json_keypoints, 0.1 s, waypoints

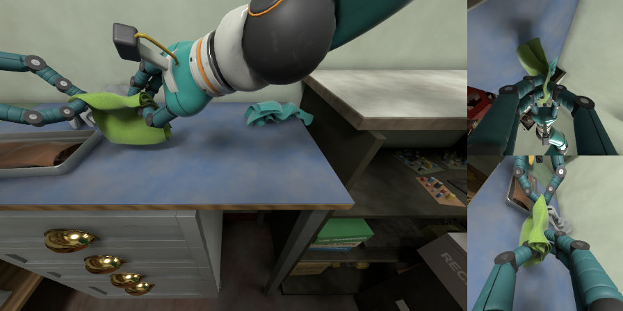R 461 149 949, 42 82 -39, 67 1 74, 1, tips 0 -12 147, 12 6 148, -12 7 148. L 449 252 953, 52 -72 -46, 66 0 75, 0, tips 0 10 147, 12 -7 148, -12 -8 148. Base. Head 0 40. Camera 193 0 1054, 77 0 -64, 0 -100 0
{"right": {"points": [410.2, 50.4, 995.5, 454.1, 148.5, 941.0, 468.0, 148.6, 956.4], "thumb": [0.0, -11.6, 147.1], "index": [11.5, 5.7, 148.5], "middle": [-11.5, 6.7, 147.5]}, "left": {"points": [386.6, 337.9, 1008.1, 455.7, 251.6, 960.2, 442.5, 251.7, 945.1], "thumb": [0.0, 9.8, 146.7], "index": [11.5, -6.9, 148.0], "middle": [-11.5, -7.5, 147.8]}, "base": [0.0, 0.0, 0.000], "head": [0.000, 0.699]}

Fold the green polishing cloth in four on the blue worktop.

{"right": {"points": [415.4, 67.8, 994.4, 459.2, 166.5, 941.0, 472.9, 166.6, 956.5], "thumb": [0.0, 6.1, 139.2], "index": [11.5, -9.4, 141.4], "middle": [-11.5, -5.8, 142.0]}, "left": {"points": [391.8, 357.1, 1007.9, 461.0, 271.0, 960.0, 447.8, 271.0, 945.0], "thumb": [0.0, -7.0, 138.8], "index": [11.5, 7.6, 141.9], "middle": [-11.5, 5.5, 142.1]}, "head": [0.007, 0.687]}
